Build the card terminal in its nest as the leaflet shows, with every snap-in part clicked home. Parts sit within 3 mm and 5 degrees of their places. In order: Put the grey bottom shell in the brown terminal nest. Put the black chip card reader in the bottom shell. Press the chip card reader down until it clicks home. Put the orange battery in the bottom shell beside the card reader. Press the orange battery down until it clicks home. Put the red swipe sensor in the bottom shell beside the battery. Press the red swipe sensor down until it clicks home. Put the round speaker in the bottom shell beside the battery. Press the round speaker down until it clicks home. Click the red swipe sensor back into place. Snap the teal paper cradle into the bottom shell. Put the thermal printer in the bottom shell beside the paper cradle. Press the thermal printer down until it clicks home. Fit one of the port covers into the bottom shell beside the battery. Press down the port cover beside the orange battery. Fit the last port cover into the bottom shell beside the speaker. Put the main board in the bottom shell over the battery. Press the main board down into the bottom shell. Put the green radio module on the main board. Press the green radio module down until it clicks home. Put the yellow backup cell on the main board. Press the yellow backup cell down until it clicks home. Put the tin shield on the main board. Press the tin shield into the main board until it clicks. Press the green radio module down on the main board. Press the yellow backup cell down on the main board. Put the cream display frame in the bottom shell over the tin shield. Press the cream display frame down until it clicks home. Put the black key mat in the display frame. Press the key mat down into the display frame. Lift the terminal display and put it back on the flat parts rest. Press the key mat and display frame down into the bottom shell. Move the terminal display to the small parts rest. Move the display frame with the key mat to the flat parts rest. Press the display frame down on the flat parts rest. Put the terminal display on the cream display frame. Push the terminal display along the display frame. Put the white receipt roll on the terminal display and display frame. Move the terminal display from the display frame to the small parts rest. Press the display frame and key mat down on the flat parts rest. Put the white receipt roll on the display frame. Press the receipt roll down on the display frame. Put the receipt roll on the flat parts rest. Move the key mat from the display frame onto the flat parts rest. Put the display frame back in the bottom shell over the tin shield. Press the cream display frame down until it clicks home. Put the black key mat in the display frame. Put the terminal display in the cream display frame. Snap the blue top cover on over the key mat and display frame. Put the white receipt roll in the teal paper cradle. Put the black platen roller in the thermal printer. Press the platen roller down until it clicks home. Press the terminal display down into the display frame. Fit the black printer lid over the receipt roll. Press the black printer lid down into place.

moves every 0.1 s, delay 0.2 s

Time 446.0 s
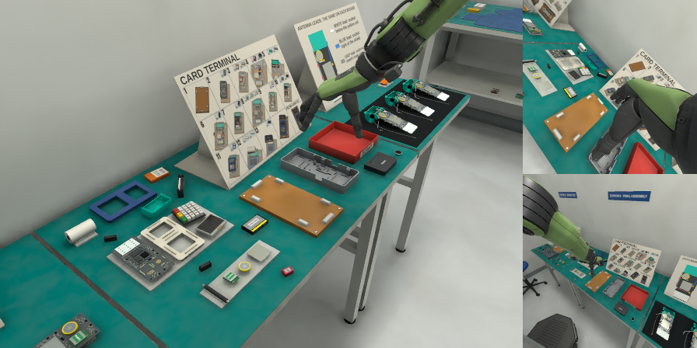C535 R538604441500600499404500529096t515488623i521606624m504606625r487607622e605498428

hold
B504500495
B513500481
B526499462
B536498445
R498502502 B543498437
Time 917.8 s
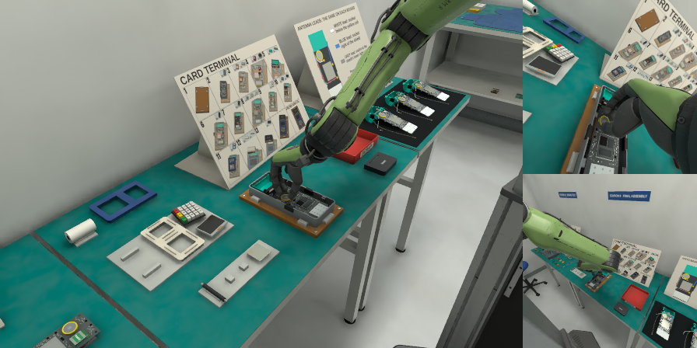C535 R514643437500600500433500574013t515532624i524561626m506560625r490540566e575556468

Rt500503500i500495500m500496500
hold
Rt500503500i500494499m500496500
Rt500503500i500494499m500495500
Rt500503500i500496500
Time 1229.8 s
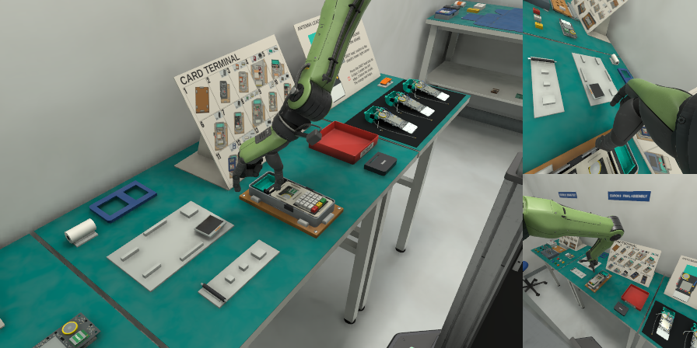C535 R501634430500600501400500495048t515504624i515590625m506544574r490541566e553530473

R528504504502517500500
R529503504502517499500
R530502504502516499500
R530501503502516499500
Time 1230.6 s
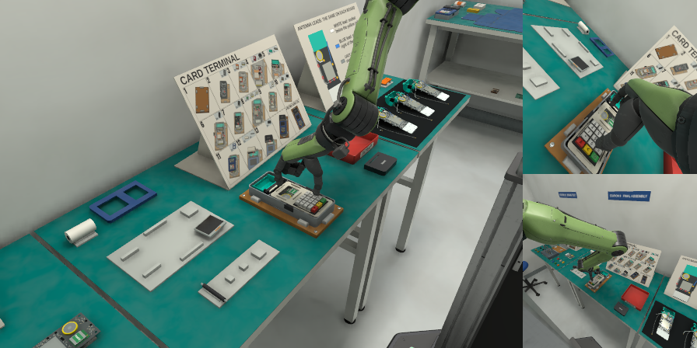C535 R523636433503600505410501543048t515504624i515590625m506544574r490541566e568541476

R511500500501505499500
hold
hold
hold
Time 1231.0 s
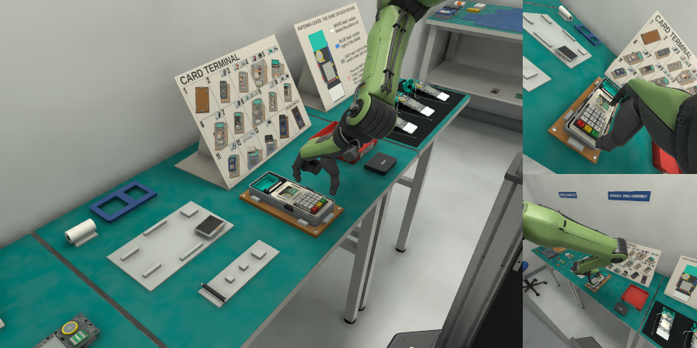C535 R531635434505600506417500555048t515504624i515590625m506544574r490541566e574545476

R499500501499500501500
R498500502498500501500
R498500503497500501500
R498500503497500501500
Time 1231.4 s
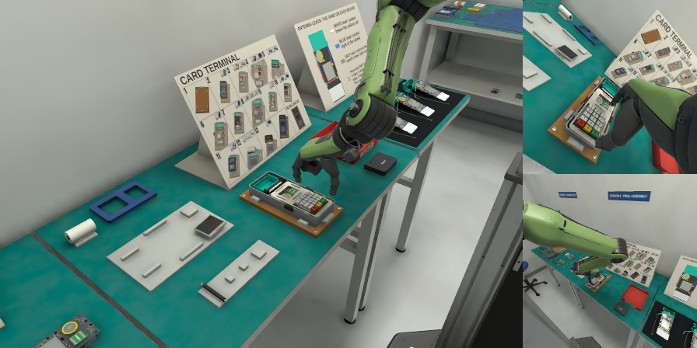C535 R531636434505600506417501555048t515504624i515590625m506544574r490541566e574545476

R498500502498500501500
R499500501
hold
hold
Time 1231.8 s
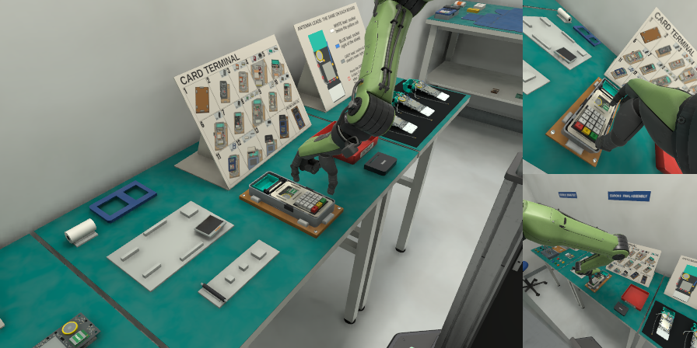C535 R530636435503600502417501555048t515504624i515590625m506544574r490541566e572542477

hold
R500505500e500505500
R500512500e500512500
R500517499e500517500
R501514499e500515500
R501508499
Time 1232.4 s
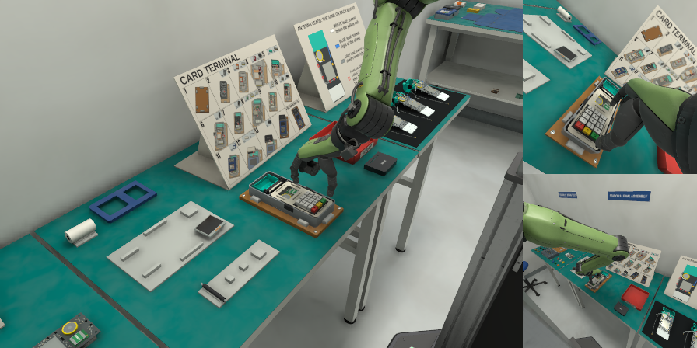C535 R530638435503600502417501555048t515504624i515590625m506544574r490541566e572544477

hold
R500500500
hold
hold
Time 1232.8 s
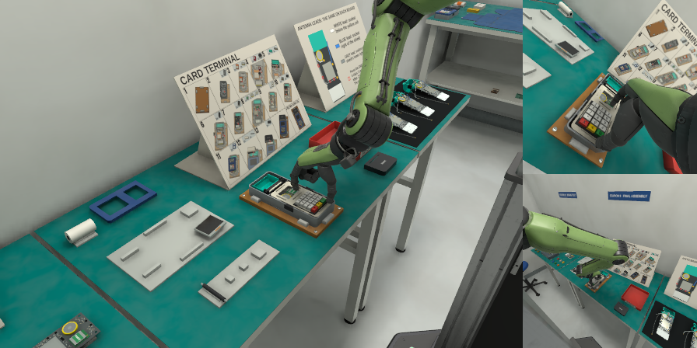C535 R530642435503600502417501555048t515504624i515590625m506544574r490541566e572548477

hold
R500501500
R500502500
R500502500e499503500
R500502500
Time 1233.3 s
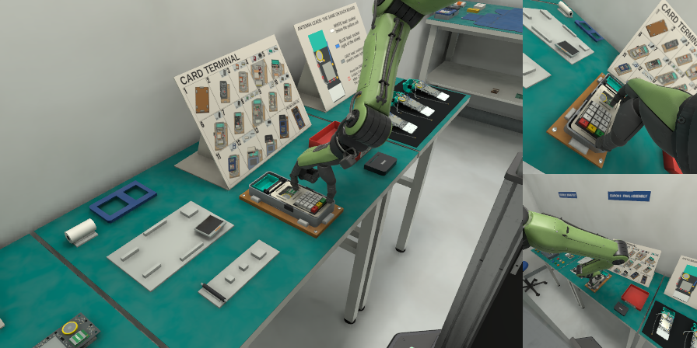C535 R530642435503600502417502555048t515504624i515590625m506544574r490541566e572548477

hold
hold
Rt500503500i500497500
Rt500506500i500494500
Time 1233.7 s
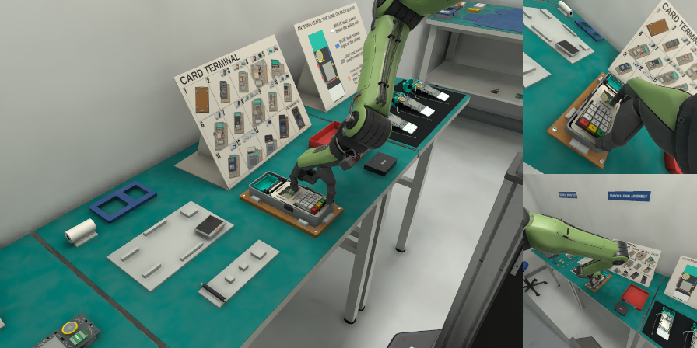C535 R530643435503600502417501555048t515503624i515590625m506544574r490541566e572549477

hold
Rt500503500i500498500
R500500500t500507500i500496500m500500497r500500498
Rt500508500i500495500r500500497
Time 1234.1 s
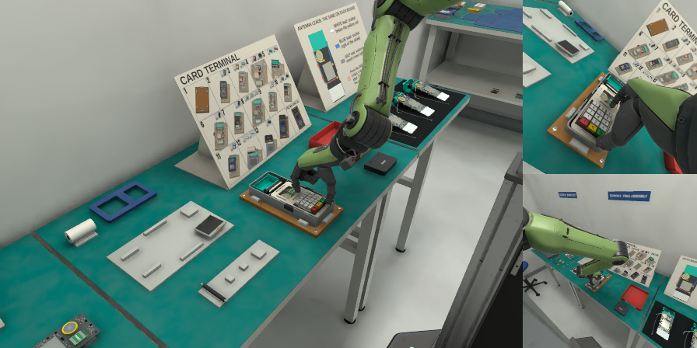C535 R530643435503600502417501555044t515505624i515585625m506544574r490541566e572549477

Rt500511500i500493500m500500497r500500497
Rm500500497r500500497
Rm500500497r500500497
Rm500500497r500500497
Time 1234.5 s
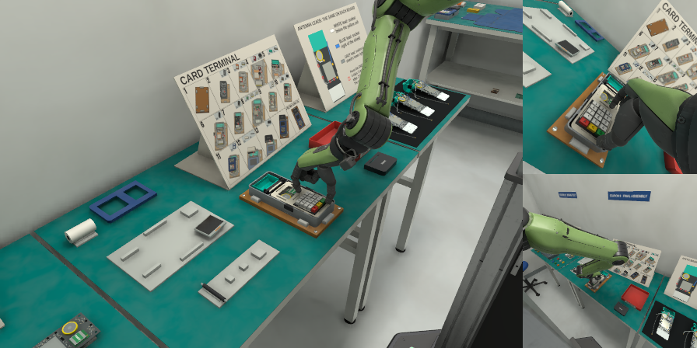C535 R530643435503600502417501555042t515506624i515583625m506544571r490541563e572549477

Rm500500497r500500497
Rm500500497
hold
Rm500501498r500501499
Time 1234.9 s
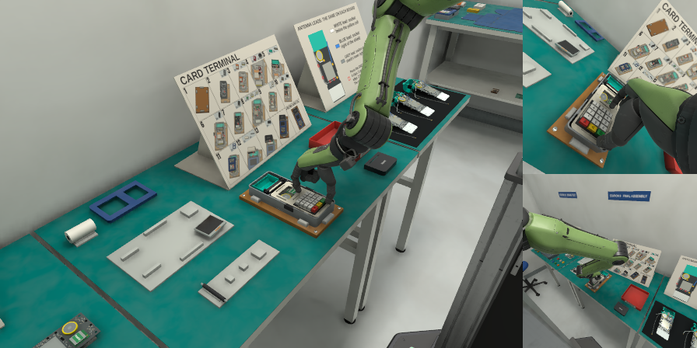C535 R530643435503600502417501555042t515506624i515583625m506544567r490541559e572549477

hold
Rt501511500i501493500r500501499
R500501500499500500500t501515499i501490499r500501499
R501501500i501489499m500500499r500501498
R501501500499500500500
hold
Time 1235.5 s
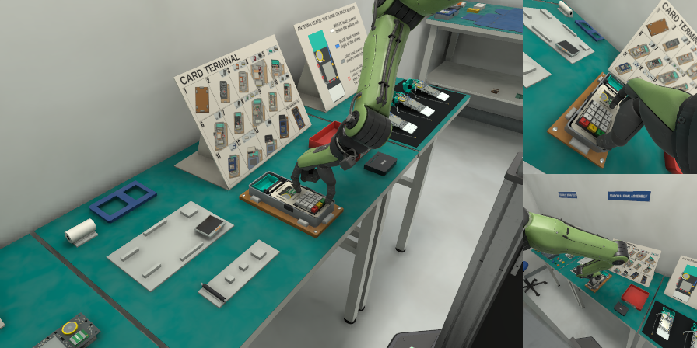C535 R530643435503600502417502555042t515507624i515583625m506545564r490542557e572549477

Rm500500499
Rt501514500
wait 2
R501501500498500500500
R501502501497501501500
hold
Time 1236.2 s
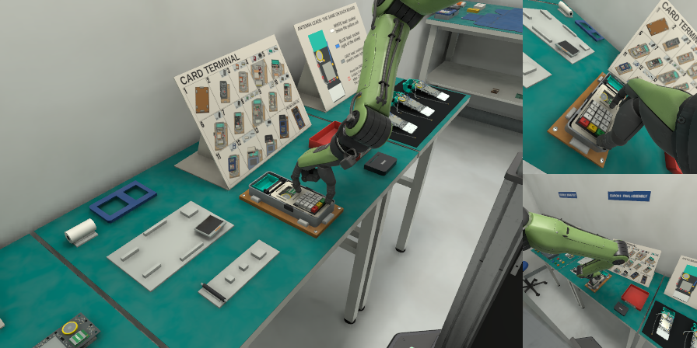C535 R530643435503600501417502555042t515507624i515583625m506545563r490543556e572548477

R501502500499500500500
hold
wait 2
R501502501498500500500
R501503501496501500500
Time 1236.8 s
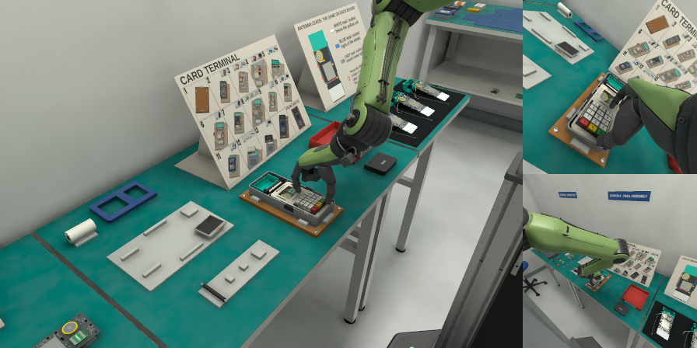C535 R530643435502600498417503556042t515507624i515584625m506545563r490543556e572547478

R501503501496501500500
hold
hold
hold
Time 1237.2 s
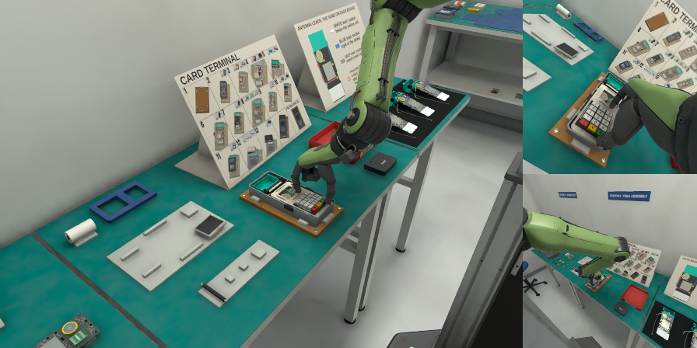C535 R530643435502600495418504556042t515507624i515584625m506545563r490543556e571545478

hold
R501503500498500500500
R501503501496501500500
R501503501495501500500
R502503501494501500500
hold
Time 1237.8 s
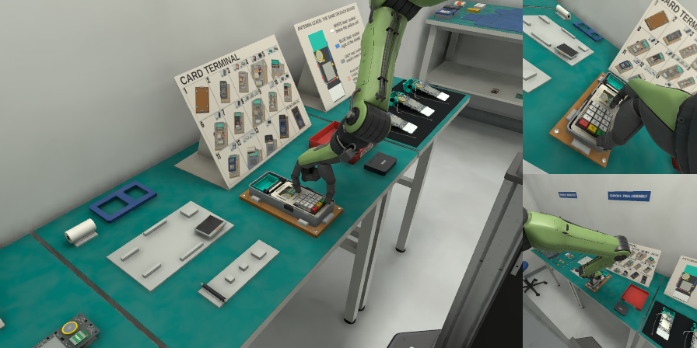C535 R530643435501600493418505557042t515506624i515583625m506545563r490543556e570544478

Rt501515499
R499500500500500500500
hold
R500501500
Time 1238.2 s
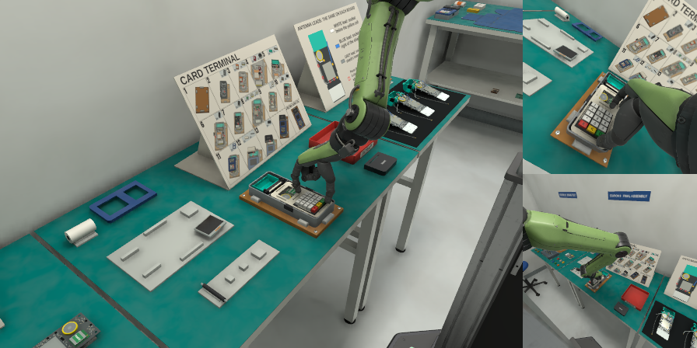C535 R529642435501599488418508557042t515506624i515583625m506545563r490543556e568542479

Rt501509500i500499500m500500501
Rm500500502r500500502
Rt500503500i499505500m500499511r500497510
Rt501504500i499506500
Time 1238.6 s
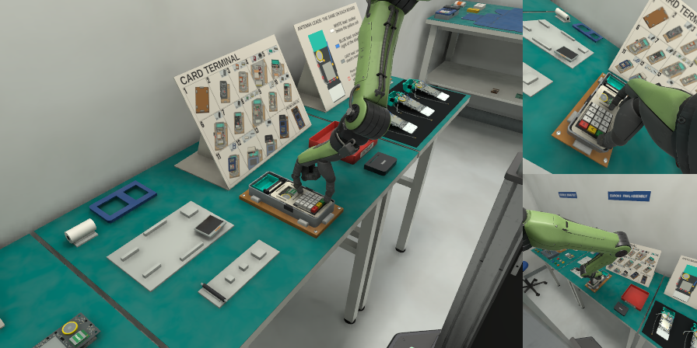C535 R529642434501599488418507557037t514509624i516578625m506545563r490543556e568541479

Rt501505500
Rt501506500i499507501
Rm500500501
Rt501507500
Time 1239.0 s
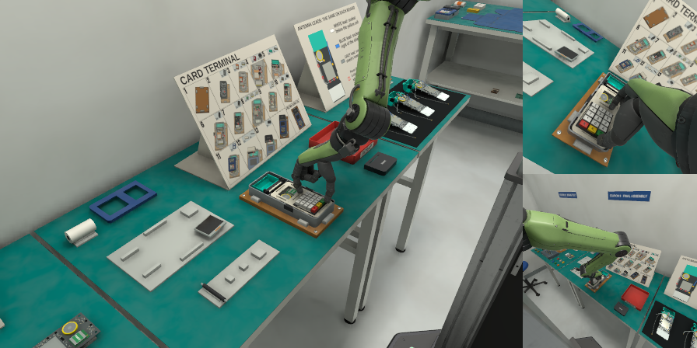C535 R529642434501599488418507557038t515509624i515580625m506544573r490540565e568541479

R499501502t501507500
R499499502t501508500e502499500
Rt500508500i500501500
Rt500508500i500498500
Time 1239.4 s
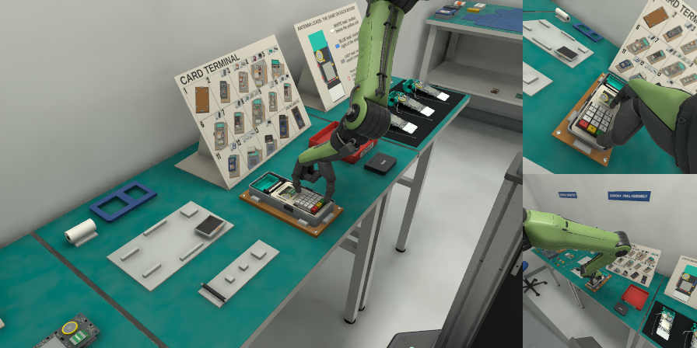C535 R530642435501599488418508557040t515509624i515585626m506544574r490540566e568541479

Ri501497500
hold
Rt499504500
R499500500500500500500
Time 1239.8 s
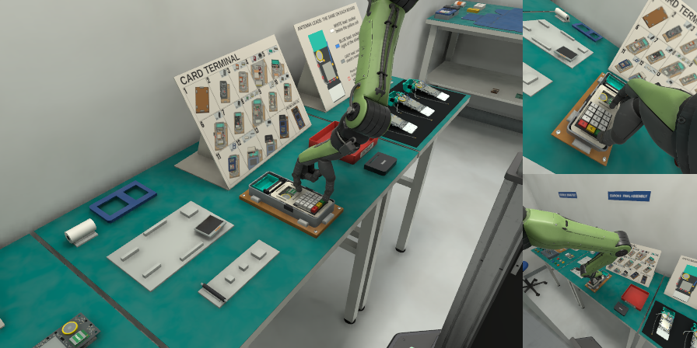C535 R530641435501599488418508557034t516513624i515583626m506544574r490540566e568540479

hold
Rt498502500
hold
Rt498501500
R500500500500500500500
Rt498500500
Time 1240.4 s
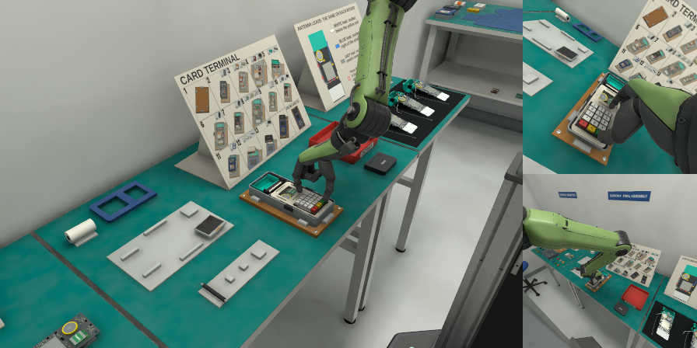C535 R530641434501599487418508557033t515514625i515582626m506544574r490540566e568540479

hold
Rt498499500
Rt498497500i499501500
Rt498489500i499507500
Rt499487499
Rt499489499
Rt501497500
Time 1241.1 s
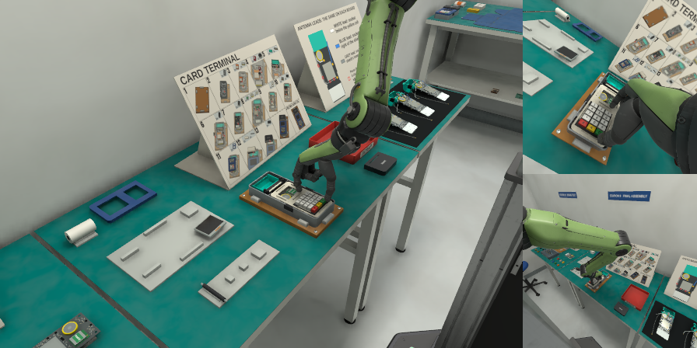C535 R530641435501599487418508557042t514508625i515587626m506544574r490540566e568540479

Rt501502500
hold
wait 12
R498499500504499500500t500501500i500501499
R496498499507498500500t501504501i501499500
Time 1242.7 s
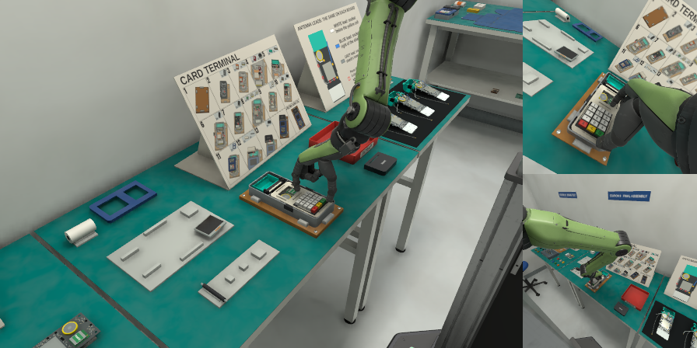C535 R530641435501599487418508557047t515504624i514589626m506544574r490540566e568540479

R497496498508498500500t501509500i501494500m500500498r500501498
R498495497508498500500t500503500i500498500m500500499r500501500
R499496497508498499500t500505500i500494500m500500499r500500499
R500496498508498499500t500498500i500500499m500500501r500500501
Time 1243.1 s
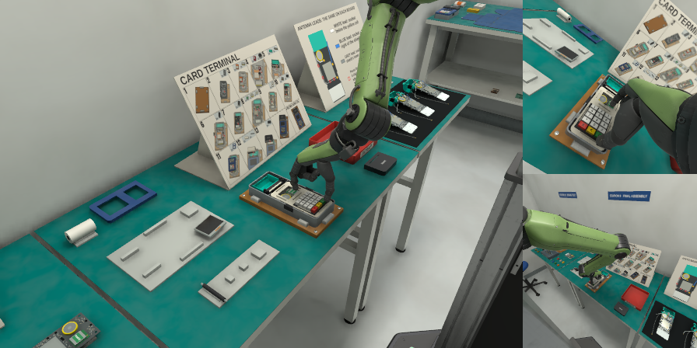C535 R529641435501600495417504556042t515508625i515587626m506544574r490540565e569543478

R500495498507499498500i500501500
R501495497507499498500t500498500i500501500r500500501
R502495497507498498500
R503495498507498497500
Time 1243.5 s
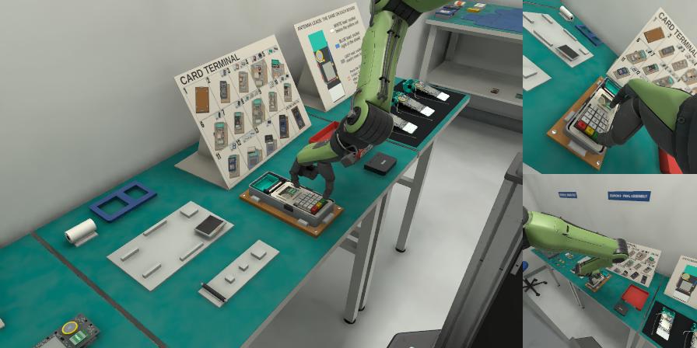C535 R529639434503600506416499554039t515510624i515585625m506544574r490540565e571548477

hold
R501499499502500499500
hold
hold
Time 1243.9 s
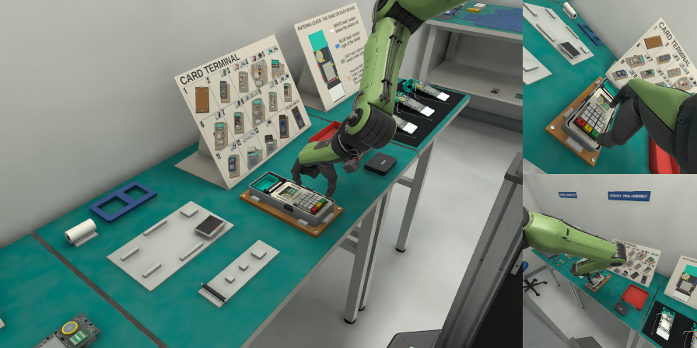C535 R530638434505599515415497552040t515509624i515584625m506544574r490540566e572551475

hold
R500504500e500504500
R500511500e500510500
R500514500e500514500
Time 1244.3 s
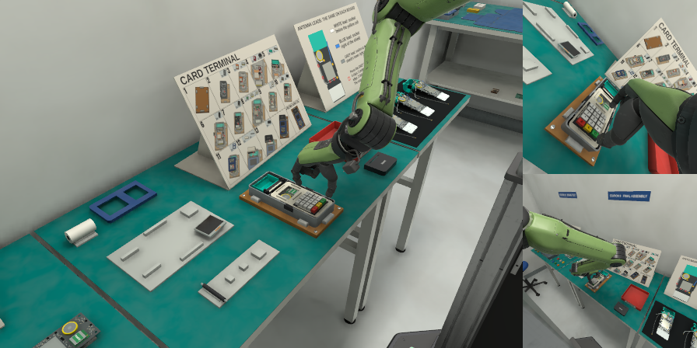C535 R530638434506599516415497552040t515509624i515584625m506544574r490540566e572552475

R500511500e499511501
hold
hold
R500499500
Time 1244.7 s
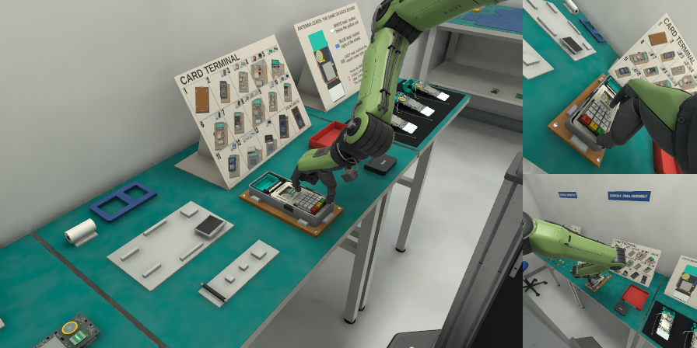C535 R530643434506599516415497552041t515508624i515584625m506544574r490540566e572556475

Rt500502500
hold
Rt499502500
hold
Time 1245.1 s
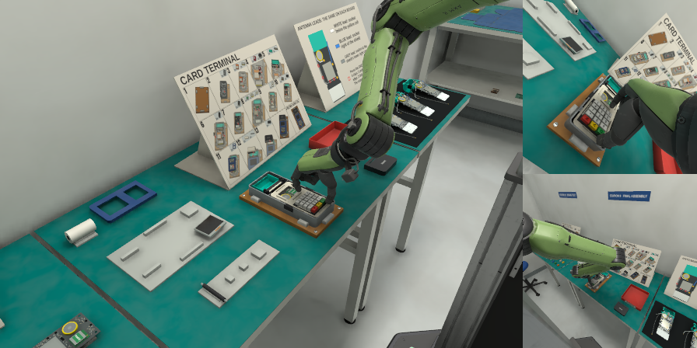C535 R530642434506599516415497552041t515508624i515584625m506544574r490540566e572556475

Rt499503500
hold
hold
Rt500503500
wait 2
R501500499
R501500498
Rt500503500
R500500499501500500500
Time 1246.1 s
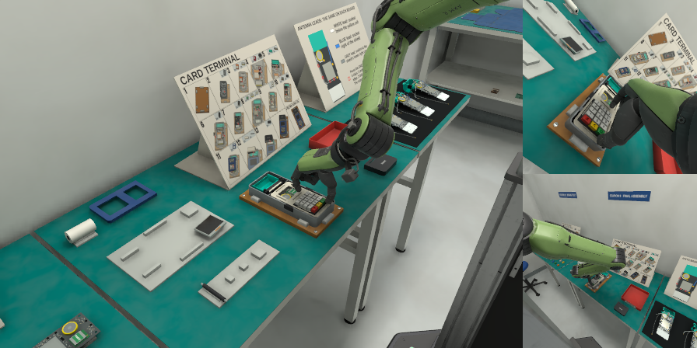C535 R530642434506599516415497552040t515509624i515584625m506544574r490540566e572556475

hold
Rt501502500
R501500500500500500500
Rt501501500
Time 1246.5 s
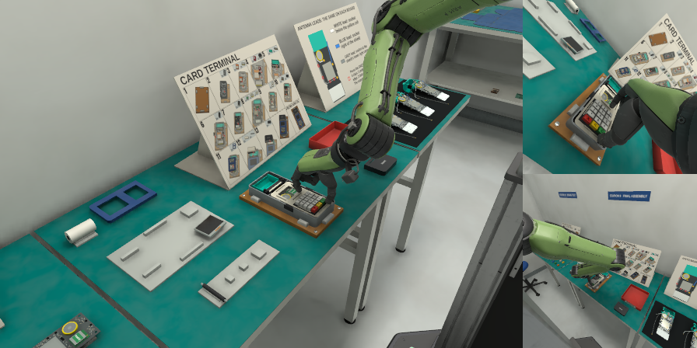C535 R530642433506598516415497552039t515510624i515584625m506544574r490540566e573557474

R500500500
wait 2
R500501500
R500502500t500500499
R500503500t500499500e500503500
R500503500
hold
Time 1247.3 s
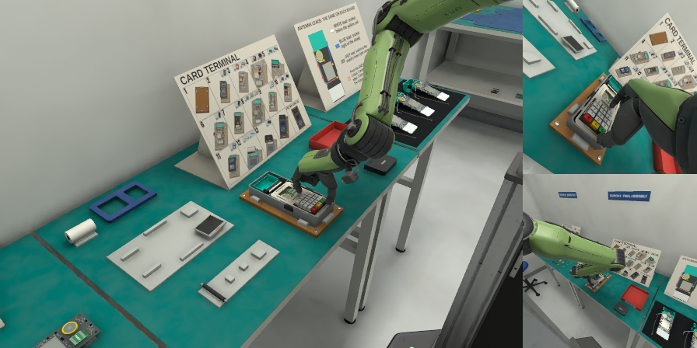C535 R530643433507598516415497552039t515510624i515584625m506544574r490540566e573557474

R499500501
hold
Rt501496500
Rt502496500
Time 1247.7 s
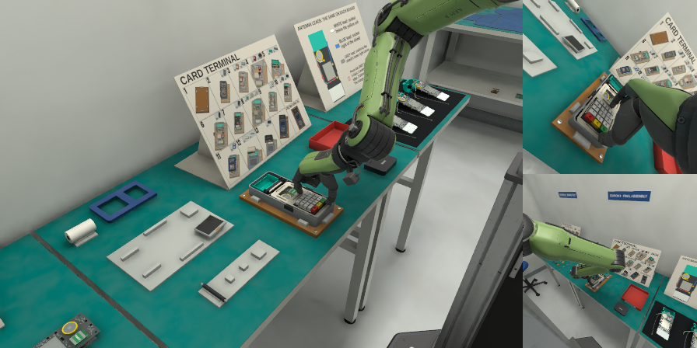C535 R531643433506599516415497552037t514512624i515585625m506544574r490540566e573558474

Rt502495500
Rt501499501i500499500
Rt501505500i500495500m500500499r500500499
Rt501508500i500492500m500500497r500500497
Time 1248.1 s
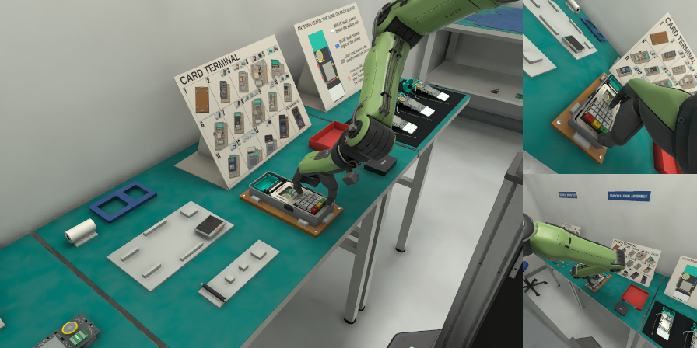C535 R531643433506599516415497552037t514511624i515584625m506544574r490540566e573558474

hold
Rm500500497r500500497
R499500502m500500497r500500497
Rt502507500m500500497
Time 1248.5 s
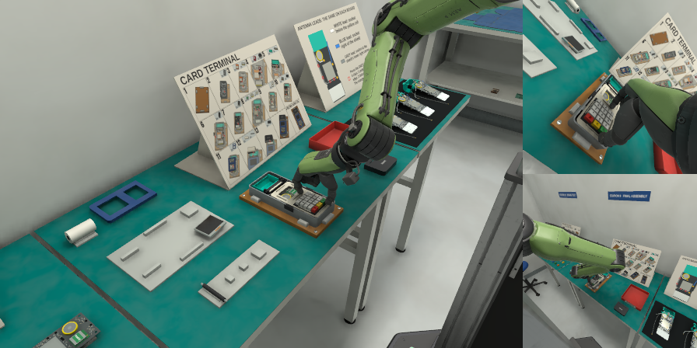C535 R531643433506599516415497552035t514512624i515582625m506544571r490540563e573558474

Rm500500497r500500497
hold
Rm500500497r500501498
hold
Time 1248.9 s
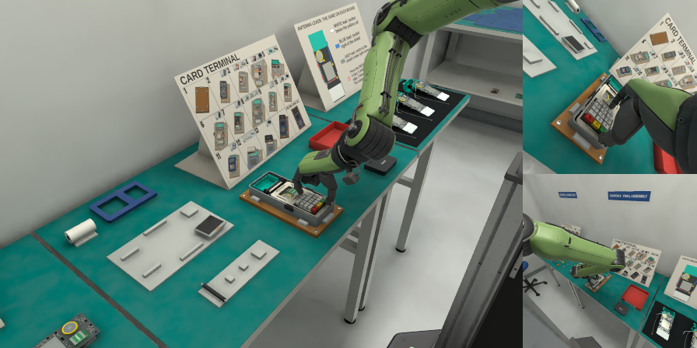C535 R531643433506599516415497552035t514513624i515582626m506544567r490540559e573558474

hold
R499500502499500501500t502509499i501491499m500501499r500501499
R499500502498500501500t502515498i501485498
R499501502497501501500t502519498i502482498
R499501502497501501500t502520497i502480497m500500499r500501499
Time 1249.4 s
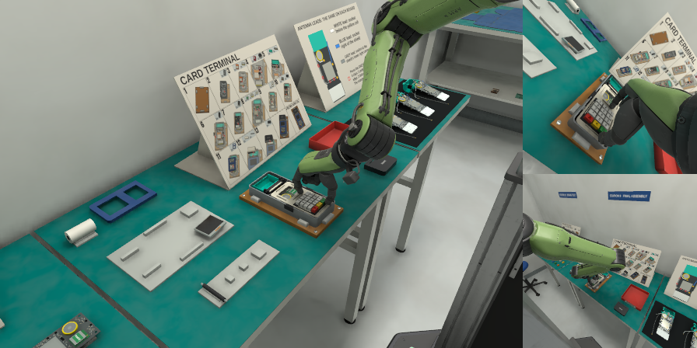C535 R531643433506599515415497552035t514513624i515582625m506544564r490542558e573558475

R499501502497500501500
R499501502497500501500
Rt502520497
hold
